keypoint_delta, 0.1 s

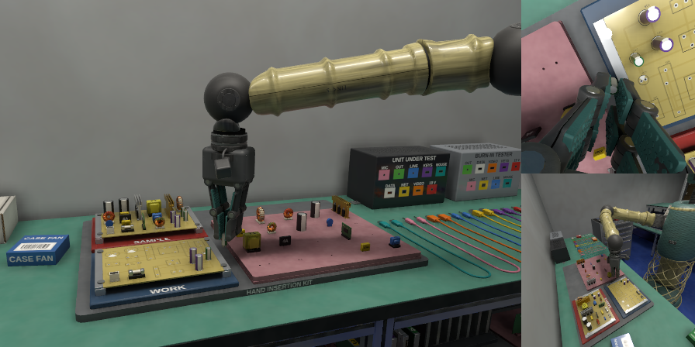R -52 274 730, 0 100 -1, -94 0 35, 8. Camera 359, 1 23 97, 100 -3 0

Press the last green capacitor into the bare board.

R477500503494500512507500490
